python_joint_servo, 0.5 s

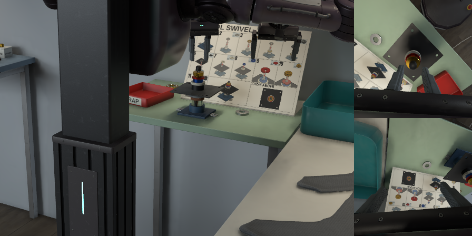R joints 56 77 -41 127 -82 -9 115, 464 -272 231, 43 17 -88, -35 94 1, 110. L joints 129 -4 -135 89 -42 39 -138, 494 -21 192, 0 0 -100, -60 80 0, 36. Torso joints 734. Base. Camera -1122 -642 560, 87 37 -32, 40 -92 3
right.servo_j([0.982, 1.335, -0.721, 2.218, -1.428, -0.154, 2.011])
right.gripper.move(0.110)
left.servo_j([2.252, -0.073, -2.350, 1.560, -0.735, 0.685, -2.409])
left.gripper.move(0.036)
torso.move(0.734)
base.move(0.000, 0.000, 0.000)

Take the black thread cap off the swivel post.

right.servo_j([0.980, 1.337, -0.721, 2.220, -1.425, -0.155, 2.011])
left.servo_j([2.172, -0.076, -2.351, 1.548, -0.747, 0.613, -2.421])
torso.move(0.735)
